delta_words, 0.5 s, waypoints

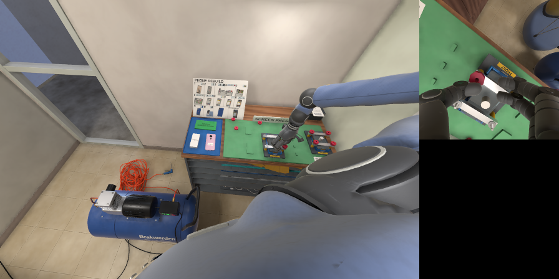R 445 796 566, 0 100 0, -89 0 -46, 28, tips 0 -25 158, 15 25 160, -15 26 160. Base. Head -28 52. Camera 878, 0 79 61, 100 0 0

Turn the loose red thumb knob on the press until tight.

R right 7 down 4 near 26 tipaway 0 open 5t500495504i500500500m500499500 B500500500 E500500
